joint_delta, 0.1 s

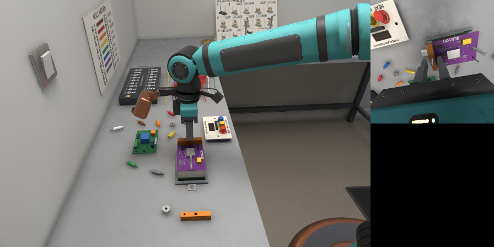R joints 4 1 106 0 73 -26, 659 -43 889, 0 0 -100, -37 93 0, 25. Base. Camera 422 576 1372, 31 -77 -56, -94 -35 -4

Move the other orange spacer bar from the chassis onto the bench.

R499504518499477501500 B500500500
